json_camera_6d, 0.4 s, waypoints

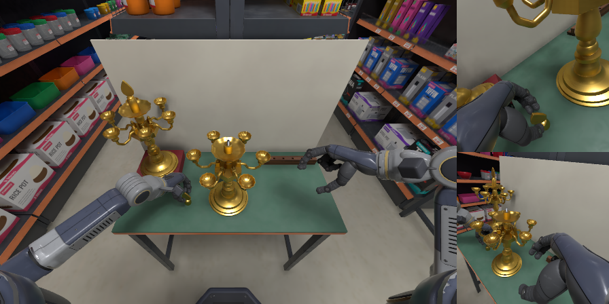R 213 63 464, -53 62 58, -40 -78 48, 56, tips 15 12 124, 24 82 125, 7 83 126, -10 41 66, -21 39 60. L -163 160 686, 20 70 68, -21 71 -67, 25, tips 15 -26 124, 24 -65 126, 7 -66 126, -10 -40 66, -21 -39 60. Base. Head 0 47. Camera 673, 0 -68 -73
{"right": {"position": [0.213, 0.063, 0.464], "rotation": [-0.753, -0.023, -0.657, -0.395, -0.783, 0.480], "gripper": 0.056, "thumb": [0.015, 0.012, 0.124], "index": [0.024, 0.082, 0.125], "middle": [0.007, 0.083, 0.126], "ring": [-0.010, 0.041, 0.066], "little": [-0.021, 0.039, 0.060]}, "left": {"position": [-0.163, 0.160, 0.686], "rotation": [0.956, 0.006, -0.292, -0.209, 0.714, -0.668], "gripper": 0.025, "thumb": [0.015, -0.026, 0.124], "index": [0.024, -0.065, 0.126], "middle": [0.007, -0.066, 0.126], "ring": [-0.010, -0.040, 0.066], "little": [-0.021, -0.039, 0.060]}, "base": [0.000, 0.000, 0.000], "head": [-0.001, 0.819]}

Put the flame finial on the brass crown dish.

{"right": {"position": [0.213, 0.063, 0.464], "rotation": [-0.753, -0.023, -0.658, -0.395, -0.783, 0.480], "gripper": 0.056, "thumb": [0.015, 0.011, 0.124], "index": [0.024, 0.082, 0.125], "middle": [0.007, 0.083, 0.126], "ring": [-0.010, 0.041, 0.065], "little": [-0.021, 0.039, 0.060]}, "left": {"position": [-0.162, 0.169, 0.695], "rotation": [0.956, 0.006, -0.292, -0.208, 0.714, -0.668], "gripper": 0.010, "thumb": [0.015, -0.032, 0.124], "index": [0.024, -0.055, 0.126], "middle": [0.007, -0.056, 0.126], "ring": [-0.010, -0.040, 0.066], "little": [-0.021, -0.039, 0.059]}, "base": [0.000, 0.000, 0.000], "head": [-0.002, 0.819]}
